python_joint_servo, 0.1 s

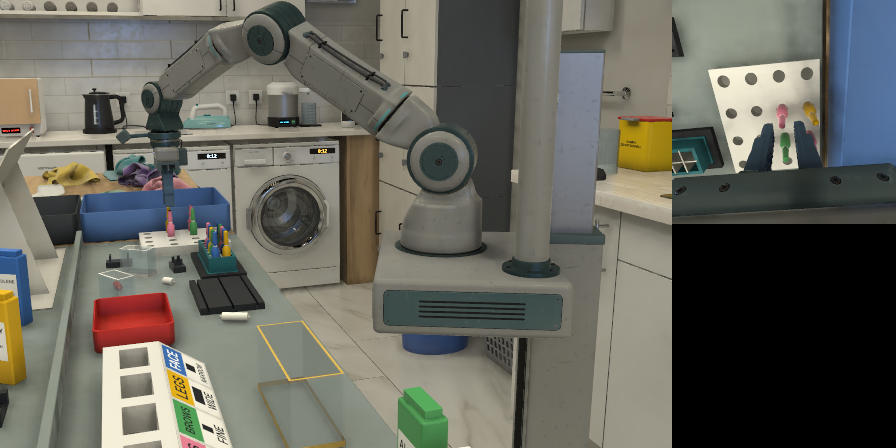R joints 8 50 -24 71 19 63 -57, 648 -233 102, 0 -1 -100, 40 -92 1, 22. Torso joints 537. Base. Camera 110 1258 381, 11 -97 -21, -99 -11 -1
arm.servo_j([0.145, 0.864, -0.414, 1.233, 0.338, 1.107, -0.991])
arm.gripper.move(0.022)
torso.move(0.537)
base.move(0.000, 0.000, 0.000)

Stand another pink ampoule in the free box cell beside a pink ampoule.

arm.servo_j([0.143, 0.864, -0.413, 1.243, 0.338, 1.097, -0.991])
